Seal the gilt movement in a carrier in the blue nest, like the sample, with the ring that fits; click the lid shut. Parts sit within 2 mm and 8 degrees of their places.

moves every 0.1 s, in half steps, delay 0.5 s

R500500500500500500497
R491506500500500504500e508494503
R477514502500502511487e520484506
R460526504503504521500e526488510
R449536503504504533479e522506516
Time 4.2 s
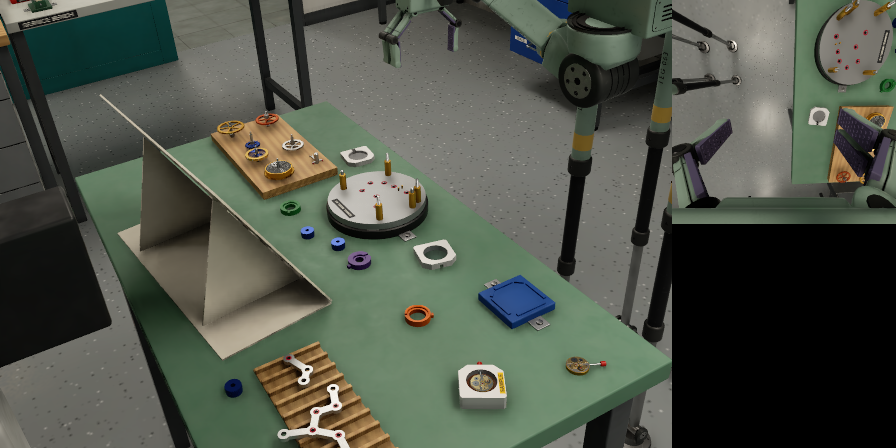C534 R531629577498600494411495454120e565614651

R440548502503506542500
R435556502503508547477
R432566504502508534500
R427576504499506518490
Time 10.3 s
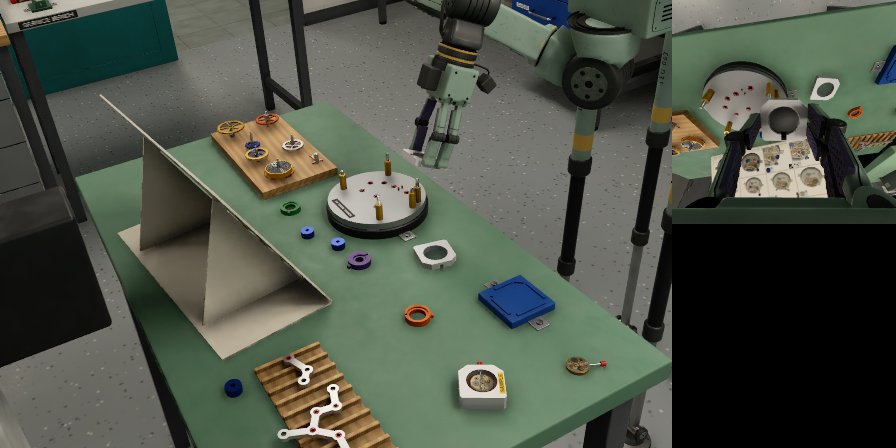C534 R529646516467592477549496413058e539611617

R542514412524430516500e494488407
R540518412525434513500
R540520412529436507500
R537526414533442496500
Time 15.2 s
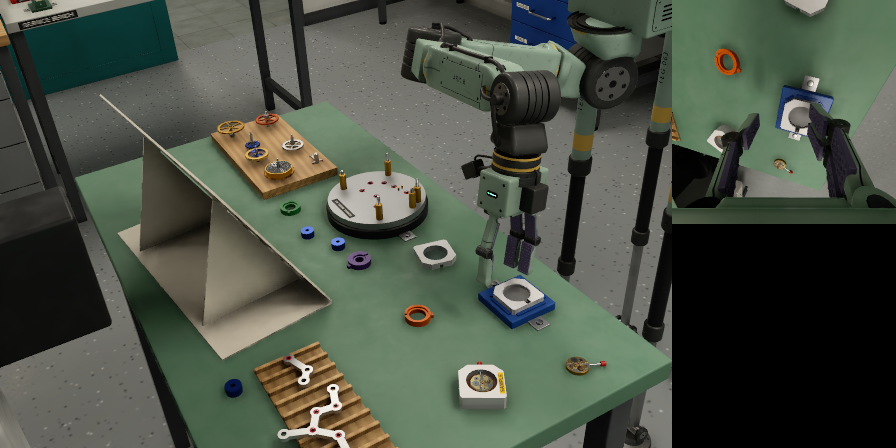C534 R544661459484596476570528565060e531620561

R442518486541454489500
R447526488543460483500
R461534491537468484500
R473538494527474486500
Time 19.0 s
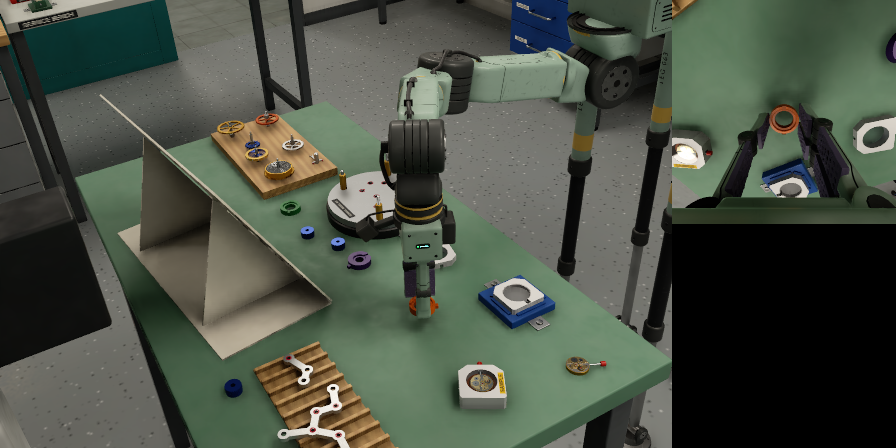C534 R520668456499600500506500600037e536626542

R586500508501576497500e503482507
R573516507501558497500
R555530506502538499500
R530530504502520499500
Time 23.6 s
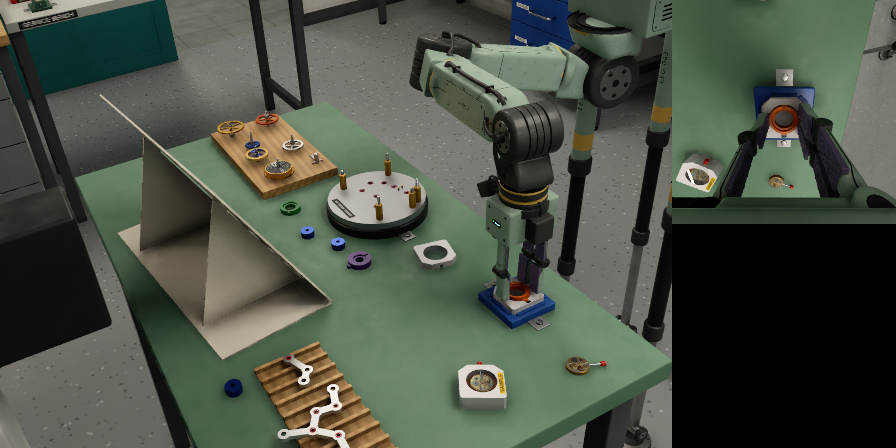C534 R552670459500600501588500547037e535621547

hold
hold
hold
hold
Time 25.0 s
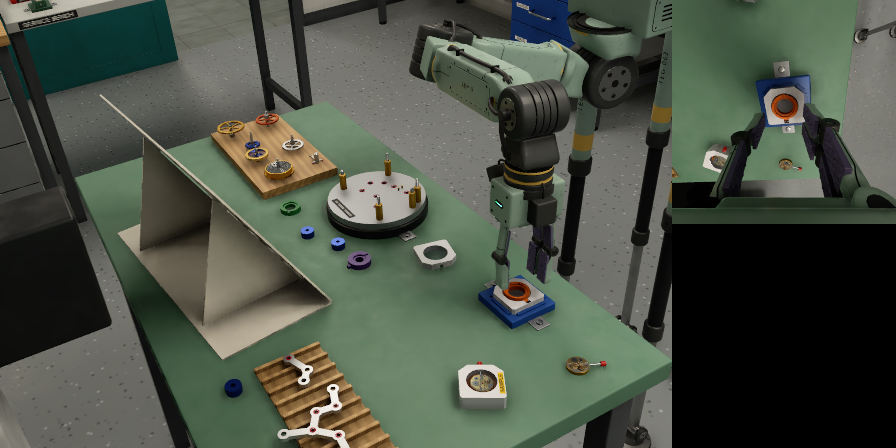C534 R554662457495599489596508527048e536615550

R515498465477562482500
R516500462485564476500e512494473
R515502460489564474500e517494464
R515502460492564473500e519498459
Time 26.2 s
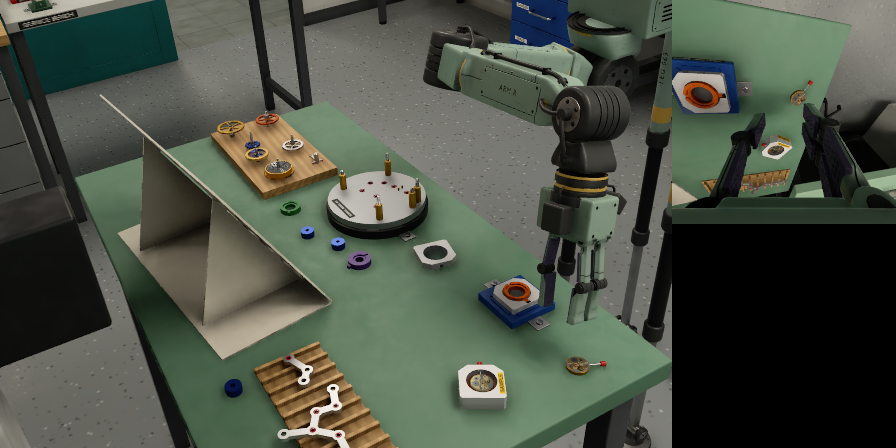C534 R564661434490596474546481413048e543617535

R501528493509516496500
R501518497
R498508501
R500504500
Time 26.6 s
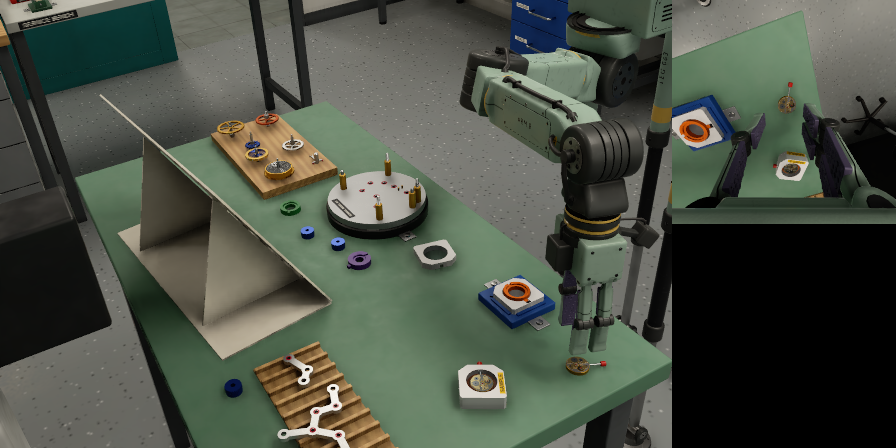C534 R566666427499600496510496401048e556621518

hold
hold
hold
R500516500
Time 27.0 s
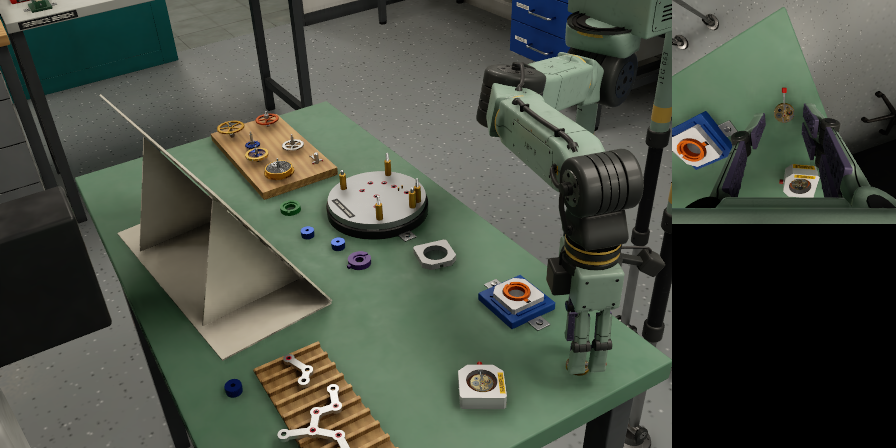C534 R566670426501600500503500400048e559624515

R499530498
R499530498
R500516500
hold
hold
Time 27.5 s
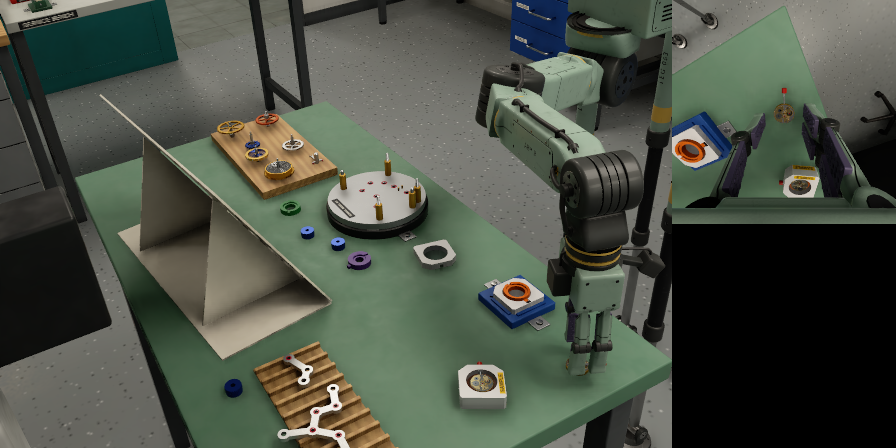C534 R566671426500600500503500400048e558624515

hold
R500500500500500500478
hold
hold
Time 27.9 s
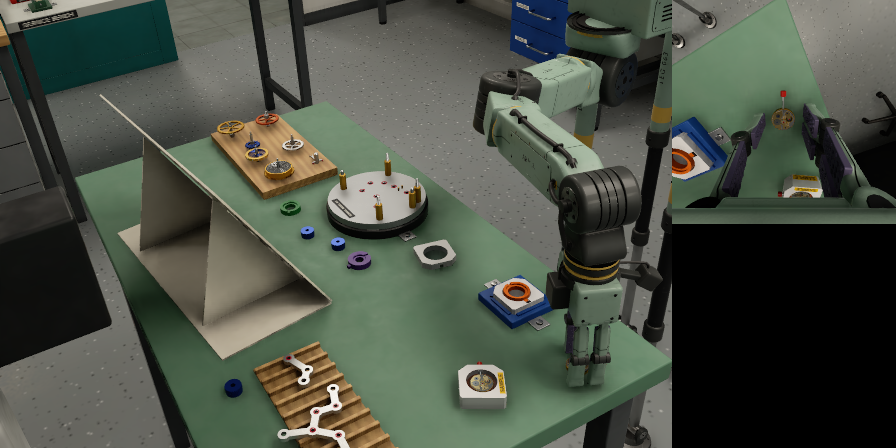C534 R566676426500600500503500400048e557627515

hold
hold
hold
R500500500500500500495
hold
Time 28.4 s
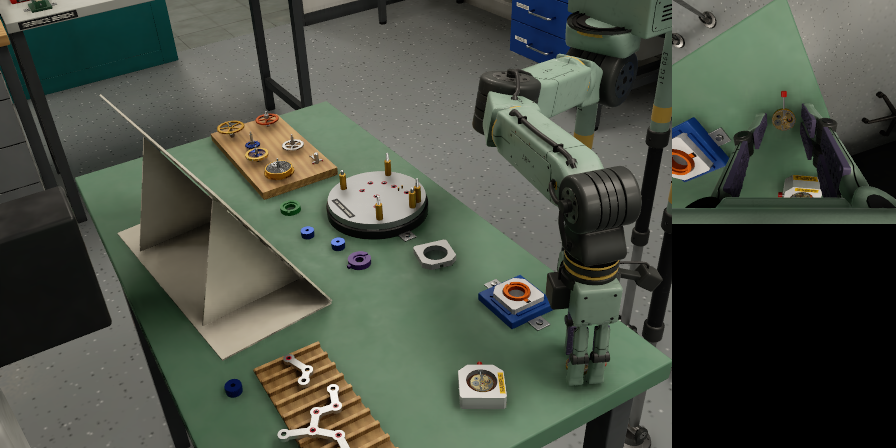C534 R566676426500600500503500400036e557627515

hold
hold
hold
R498488501
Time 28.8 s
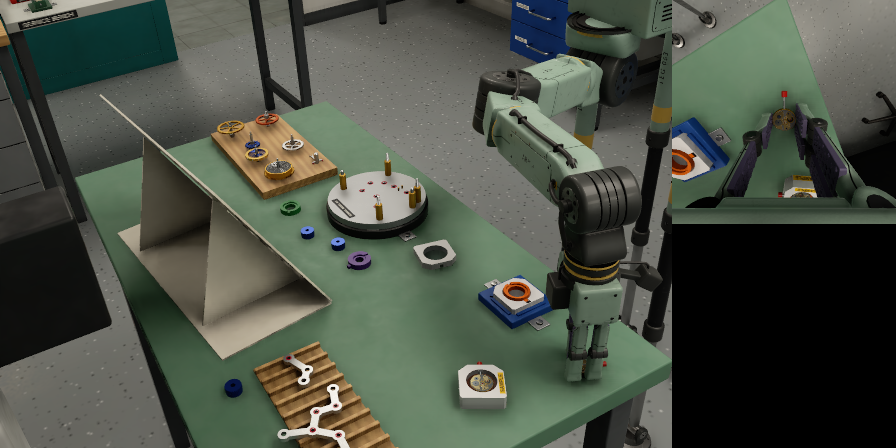C534 R566676426500600500503500400028e557627515

R497478503500496500500
R494466511500476500500e498476510
R492462521500456500500
R488462532500440500500
R485468540500426500500
R482476543500422500500e468490536
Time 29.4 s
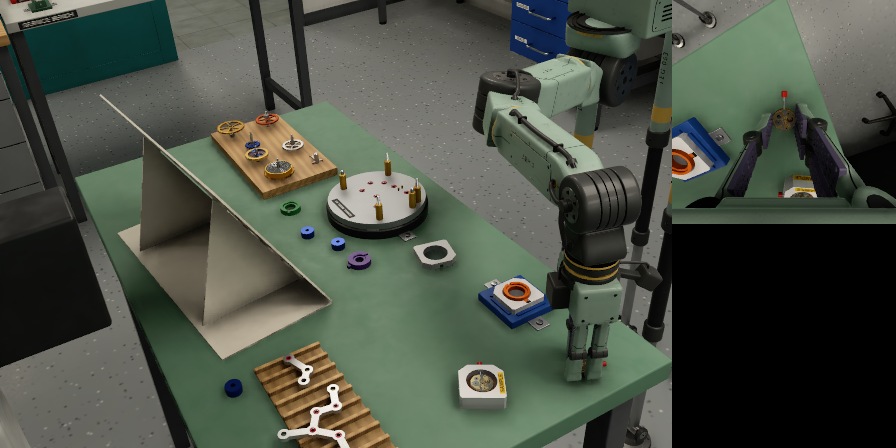C534 R566674426501600500503500400028e558626515

R484482542502420499500e471492534
R485486540502422499500e474496531
R485490540502422499500e473500534
R483492540500420500500e472502532
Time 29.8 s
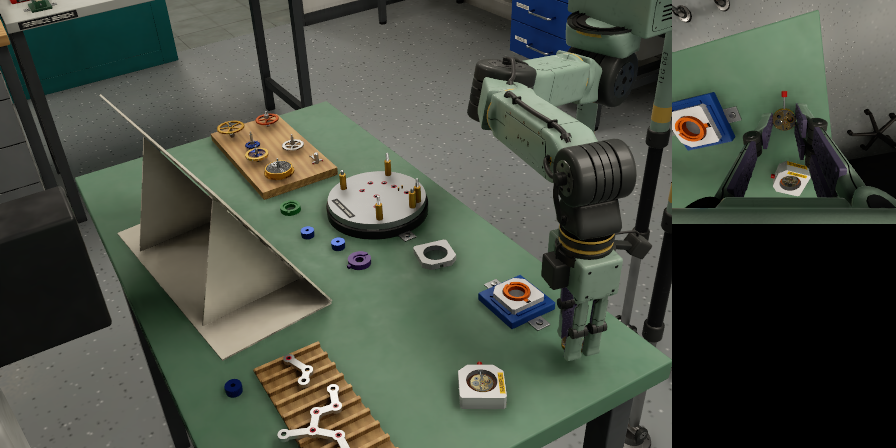C534 R564667431500600499537499407028e553622521

R483492540500420500500e473504534
R483494540500422500500e473506534
R483498545502420499500e473506538
R482500547502422499500
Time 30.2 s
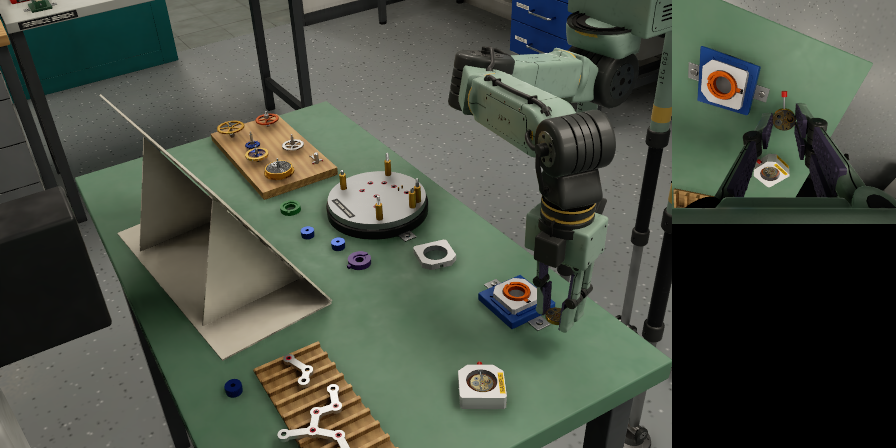C534 R561663440500600500581500442028e547621528

R480506550500426500500
R483516545500440500500
R486526532502462499500
R493526518502480499500
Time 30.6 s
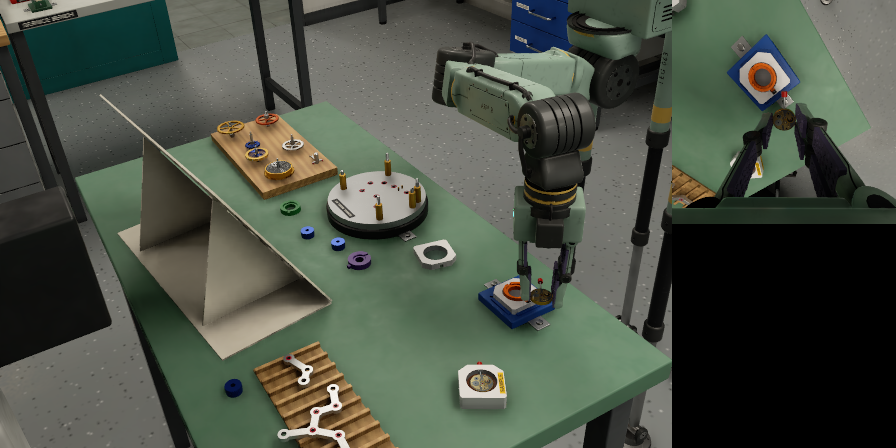C534 R557662448500600500600500496028e541622536

R496520506e495504509
R500510500
hold
hold
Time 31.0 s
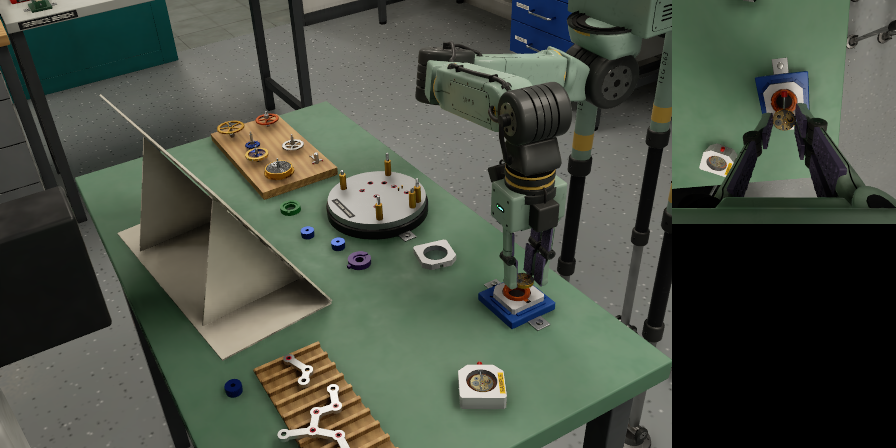C534 R553664458500600500591500542028e535626544

R500500500
hold
hold
R500502500
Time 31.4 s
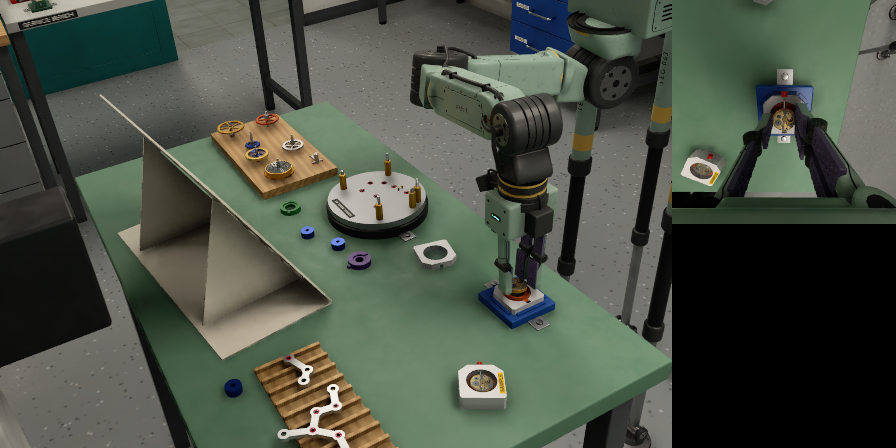C534 R552668459500600500588499547028e535627545

R500506500500502500500
R500508500
R500508500
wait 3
R500500500500500500511
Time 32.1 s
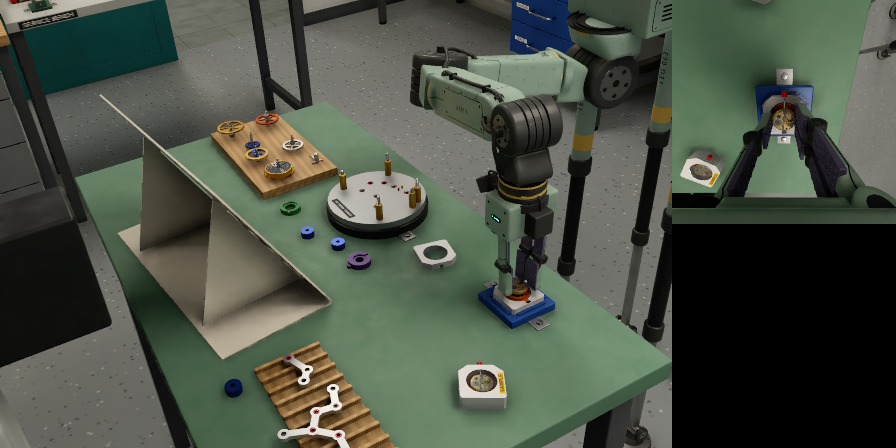C534 R552669459500600500589499546028e534627545

hold
hold
R500498500
hold
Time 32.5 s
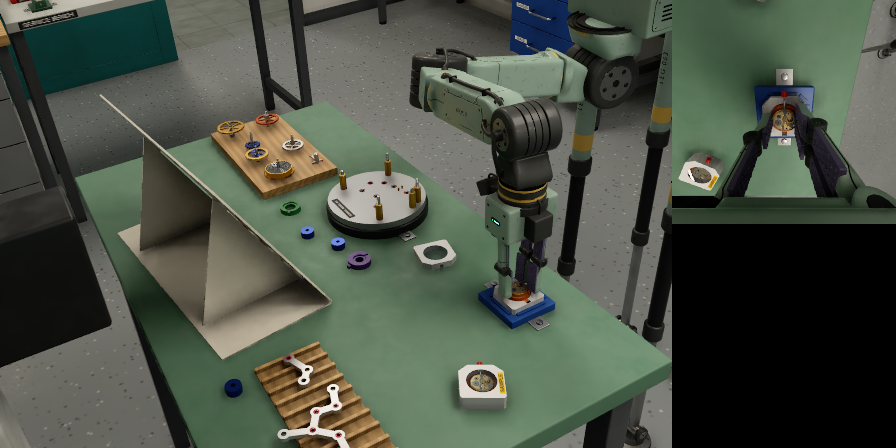C534 R552669459500600500589499546028e534627545

hold
hold
hold
R501488502
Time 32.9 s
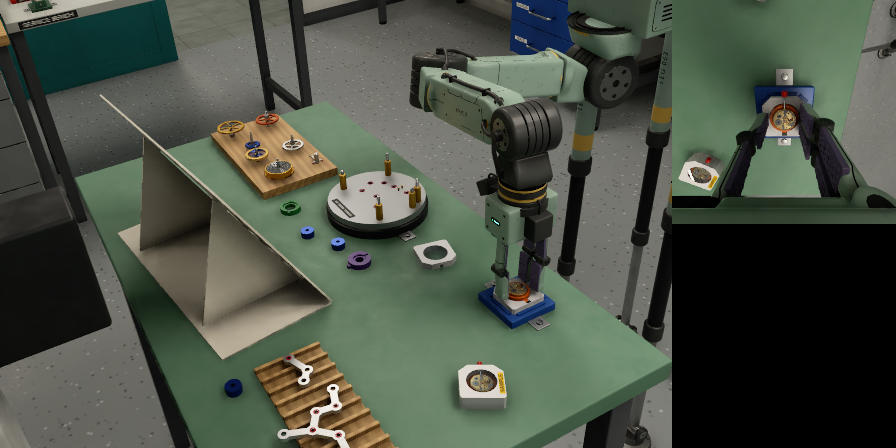C534 R552669459500600500589500546039e534627545

R499476503499500503506
R491464515489502509500
R482460528477506517512
R471466543464508522500
R465476555459508527518e469494623
R454488568462512523500e473506637
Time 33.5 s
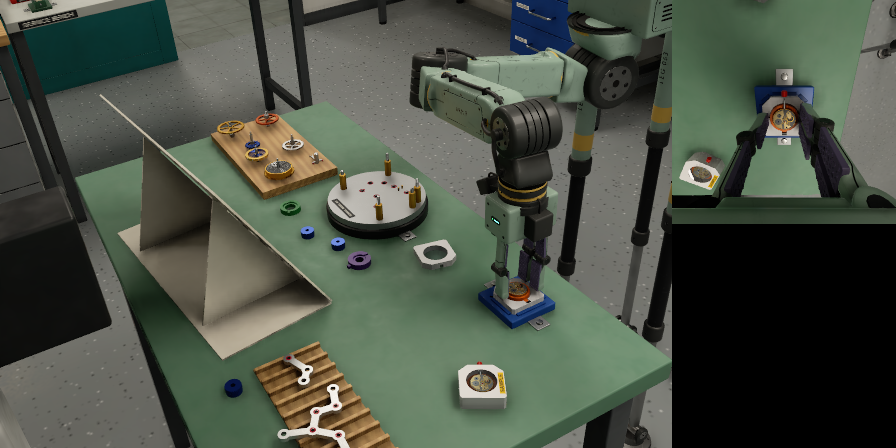C534 R553667459500600500589500546039e534626545

R443496575471514513519e483516630
R437508576494516496500e490522596
R437516569516514482500e497514552
R442524558532512473500
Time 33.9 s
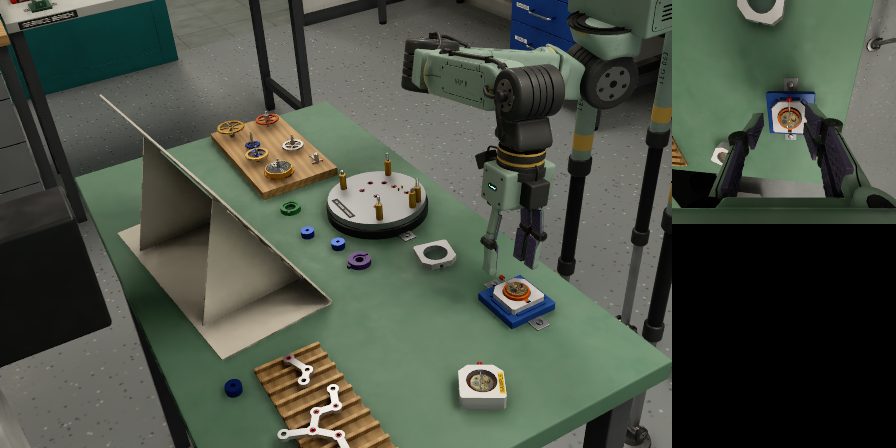C534 R548660466487597481589520541054e529624564

R453532547541510469500
R470538531538508472500
R480542520530506478500e502494469
R489534509517502488500e504484483
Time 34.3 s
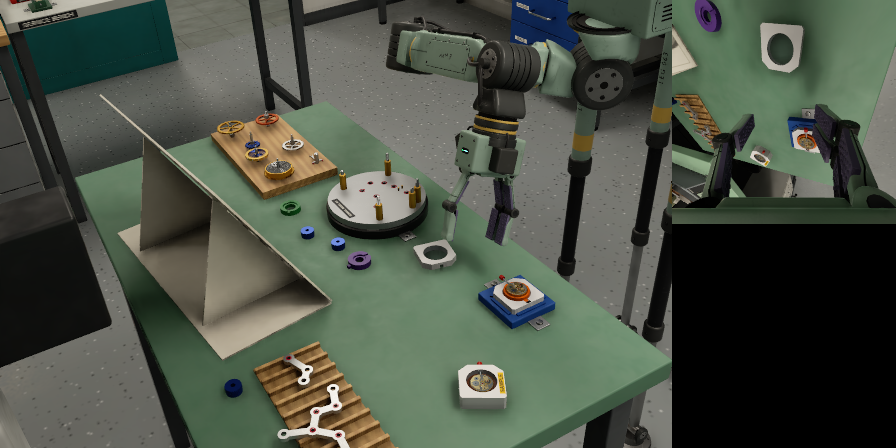C534 R536660482478593470591530528075e526627585

R495520502e504484498
R500510500
R500506500
hold
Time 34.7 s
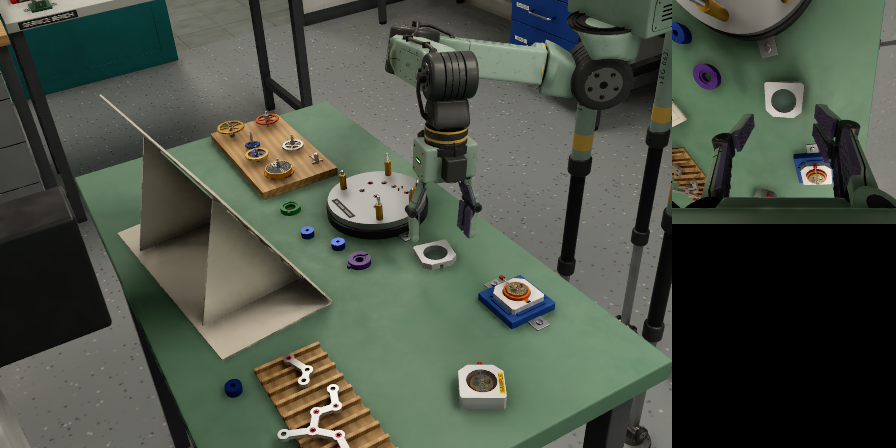C534 R527667490497600495597504526075e526628580

hold
hold
R500512500
R500524500
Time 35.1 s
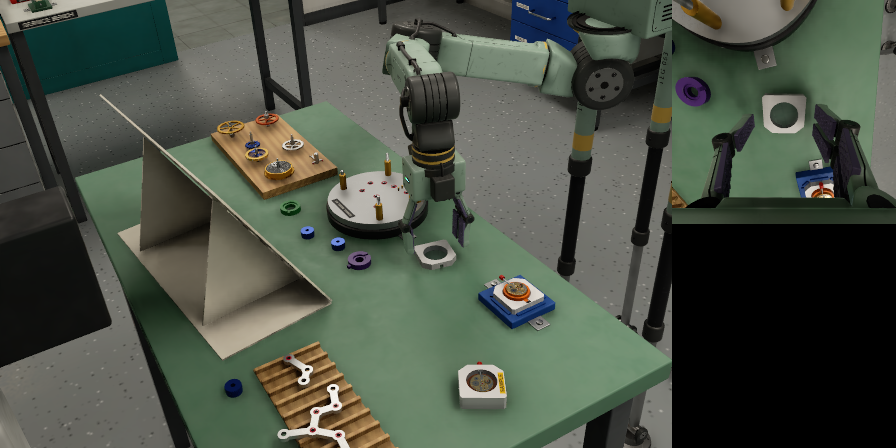C534 R526671491500600500597500525075e527626580

R500524500
R500512500
hold
hold
R500500500500502500475
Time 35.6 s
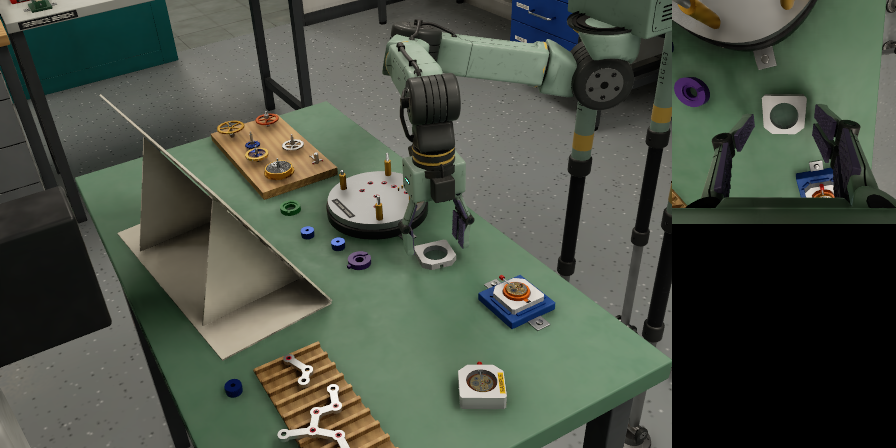C534 R526673491500600500597500525075e526627580

hold
hold
hold
hold
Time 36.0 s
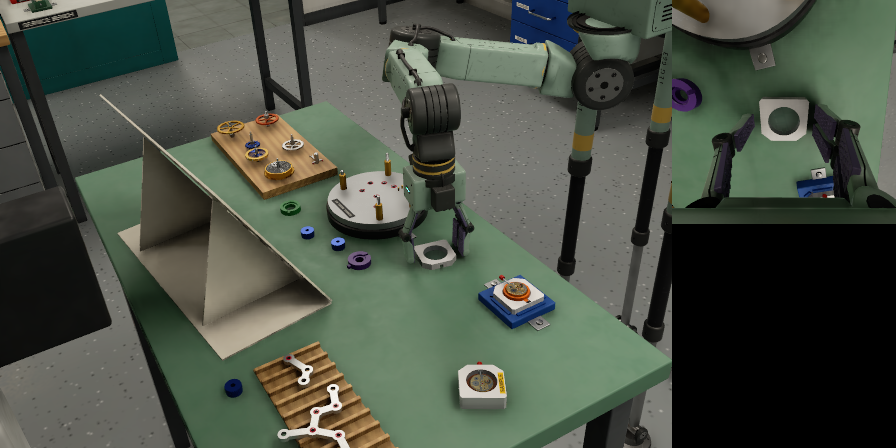C534 R526676491500600500597500525075e526628580

hold
hold
hold
R500500500500498500490
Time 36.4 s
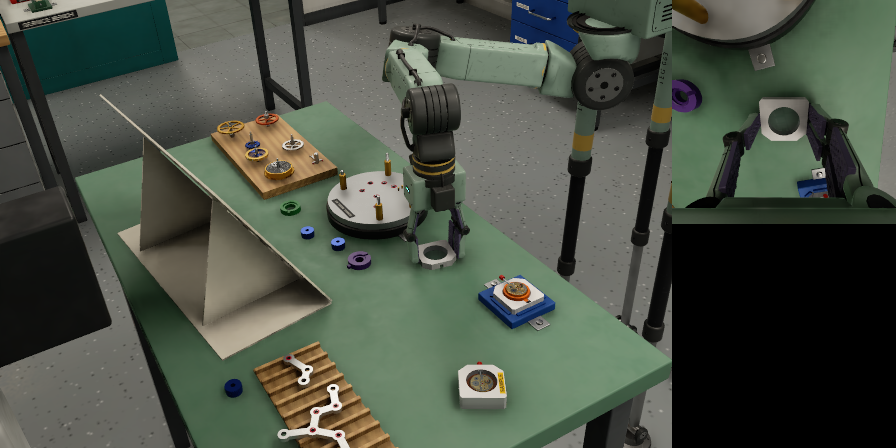C534 R526676491500600500597500525058e526628580

hold
hold
hold
hold
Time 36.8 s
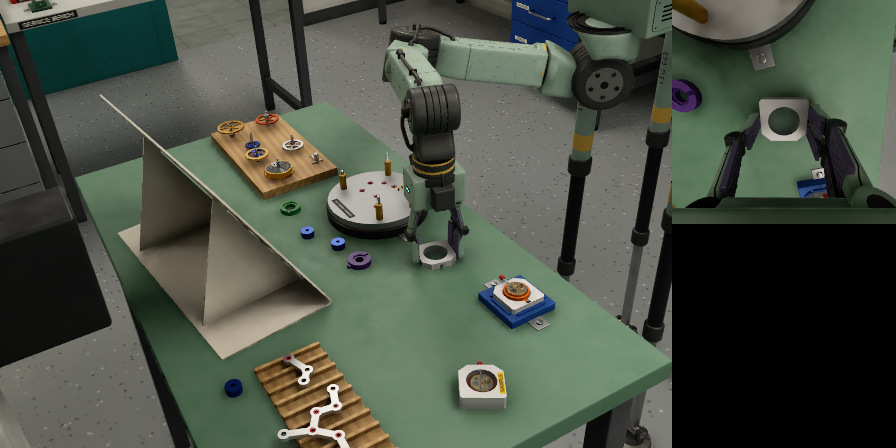C534 R526676491500600500597500525058e526628580

R502490499500502500500
R503478497500506500500
R507468490500524500500e506474489
R512466484502546499500e509466481
R518468477502564499500e511464475
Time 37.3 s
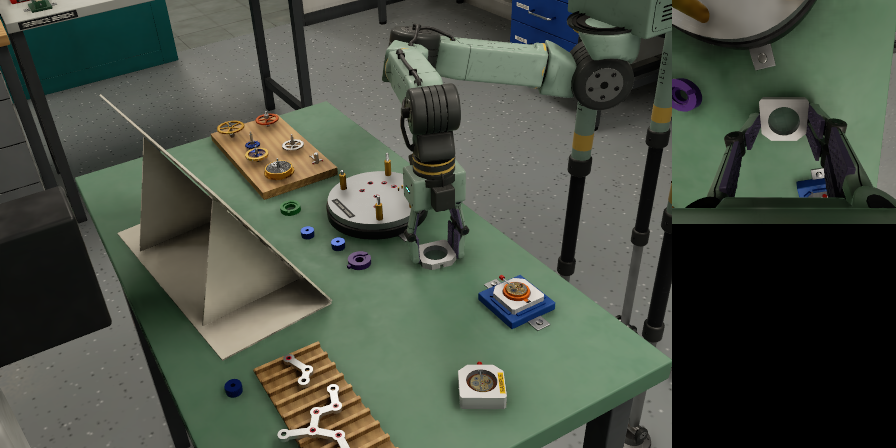C534 R526676491500600500597500525058e526628580

R523472472500574500500e510468474
R525478472500580500500e510470474
R523482472500578500500e511472475
R523486472500580500500e513474475
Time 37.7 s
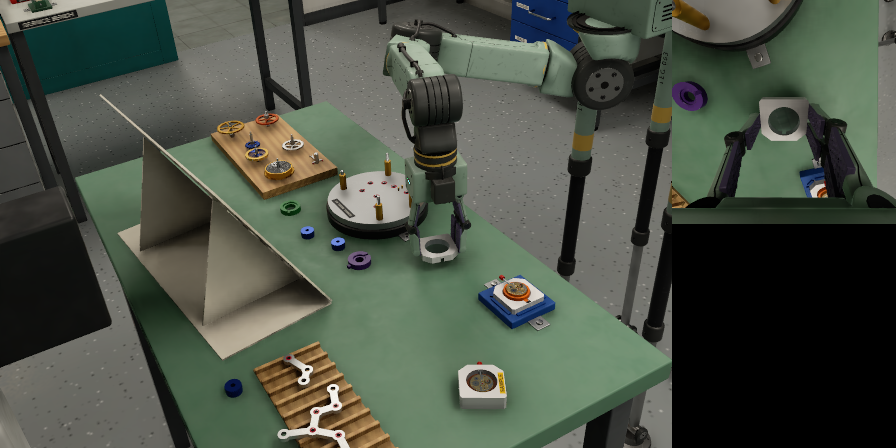C534 R528670489500600500600500509057e527624578

R521488473500578500500e514474477
R521490473500580500500e514474477
R519492474500578500500e510482478
R521492473500580500500e504502474
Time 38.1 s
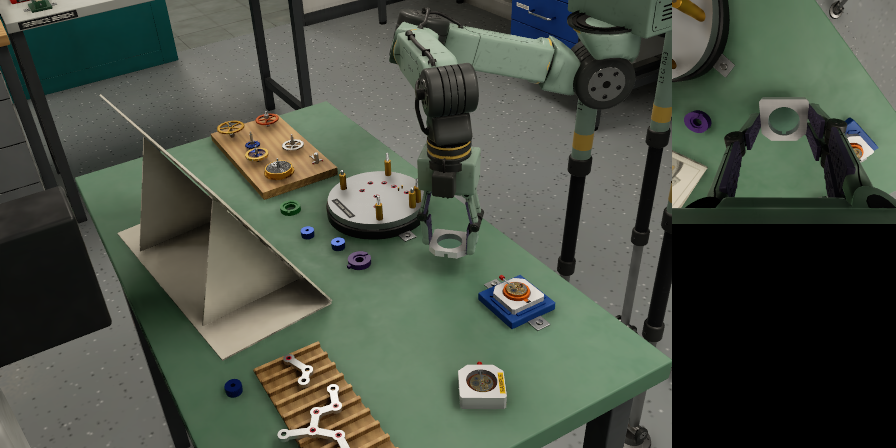C534 R533665484500600500589500454057e530617572

R522494475498576501500
R522494475498578501500
R522494475500578500500e508494473
R521494473500578500500e504506470
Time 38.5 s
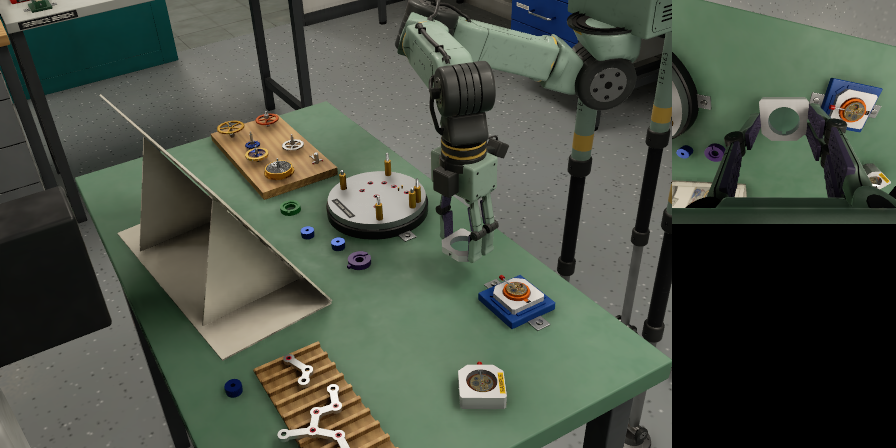C534 R537663478500600500550500413057e532612567

R522498471500578500500e509500470
R524498470500580500500
R526498469500580500500e510502467
R529502466500580500500e508508464
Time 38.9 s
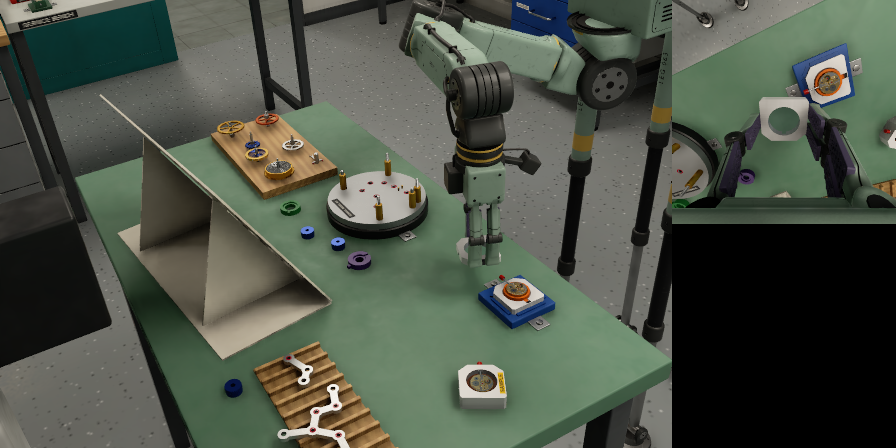C534 R542661473500600500495500400057e534612562

R530508463500574500500e513500464
R528516468498558501500
R522522475498540501500
R511524486500522500500
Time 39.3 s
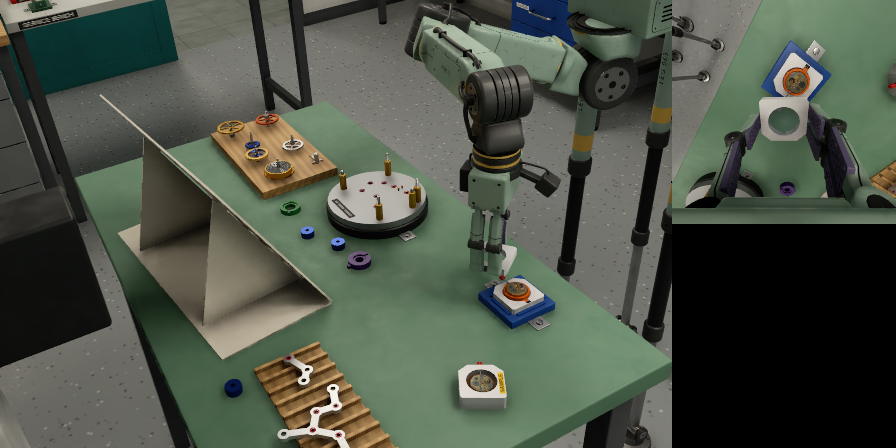C534 R547661466500600500442500419057e536612555

R504518494
R500510500
hold
R498502501
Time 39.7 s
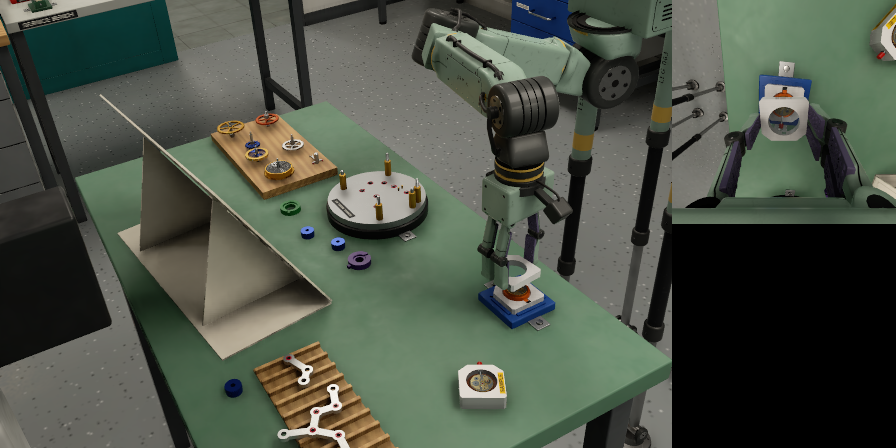C534 R552664460500600500413500450057e538612549

hold
hold
hold
R502502499
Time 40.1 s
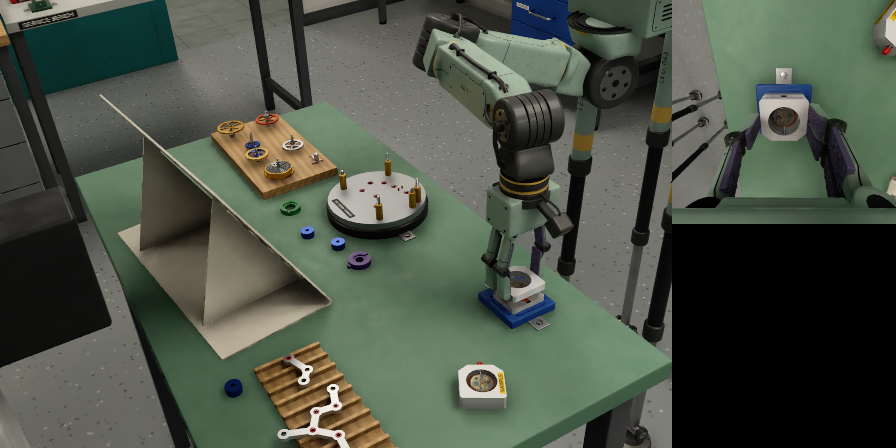C534 R553666459500600500411500454057e538613548

R502506499
R500510500
R500512500
R500512500
R500510500
hold
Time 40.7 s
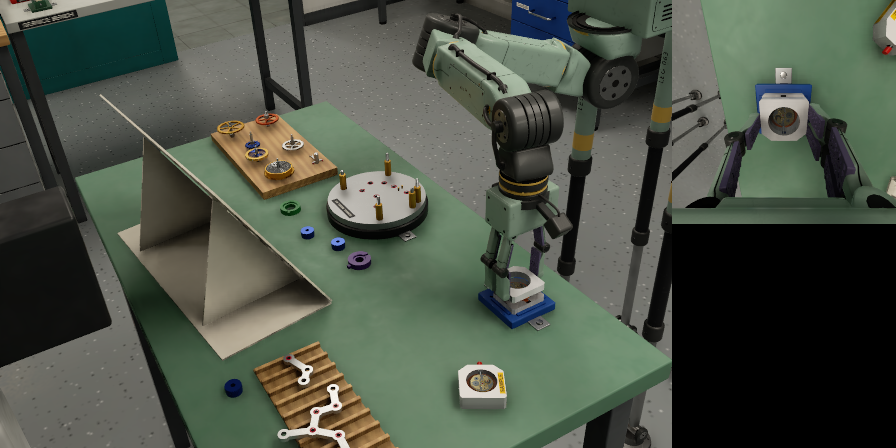C534 R553667459500600500411500454057e538614548

R500504500
hold
hold
R500508500
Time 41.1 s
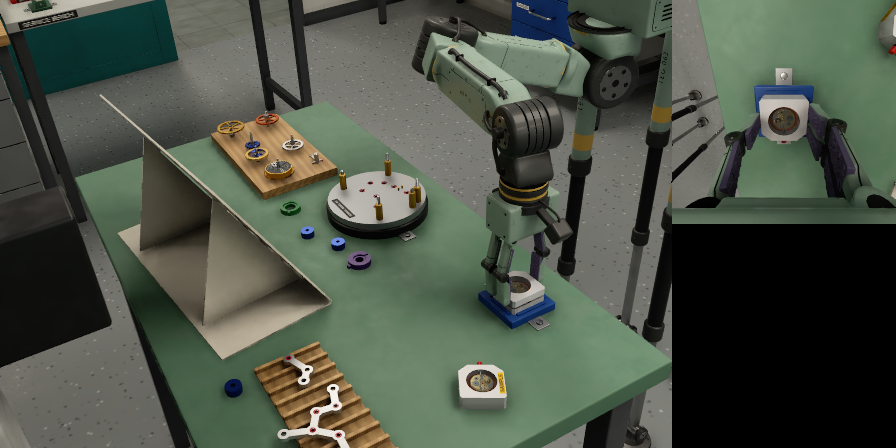C534 R553669459500600500411500454057e537615548

R500514500
R500518500
R500522500
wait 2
R500510500
R500500500
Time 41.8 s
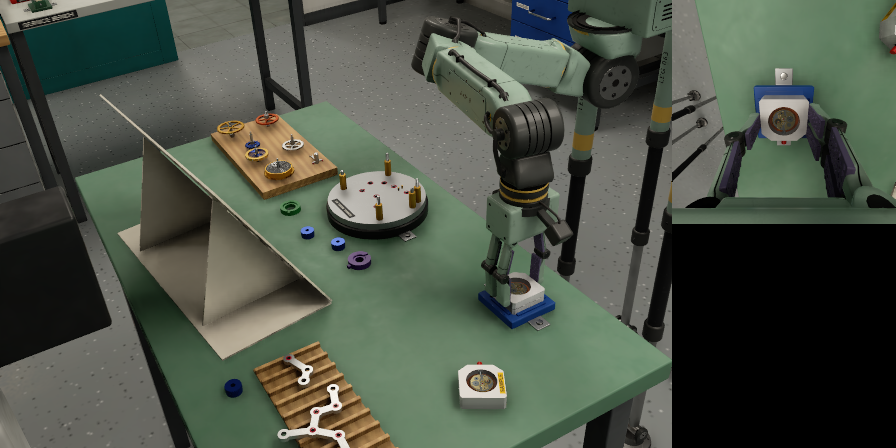C534 R553670459500600500411500454057e537615548

R500498500
R500496500
hold
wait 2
R500502500
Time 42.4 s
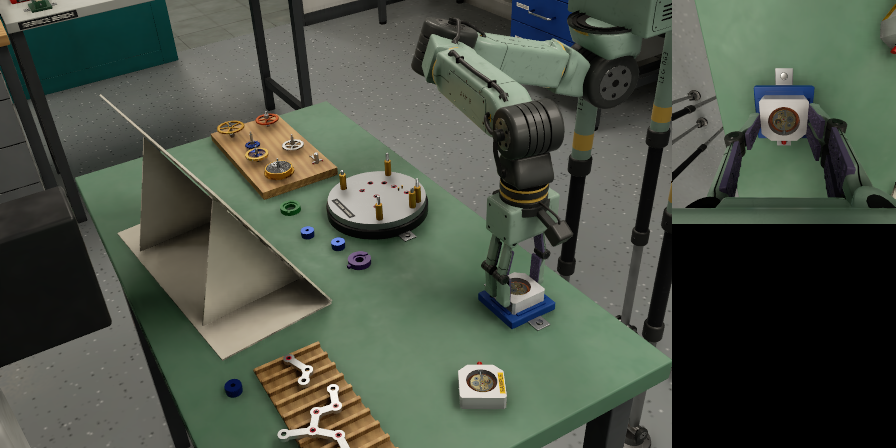C534 R553669459500600500411500454057e537615548

R500504500
R500504500
hold
hold
R500502500500500500516
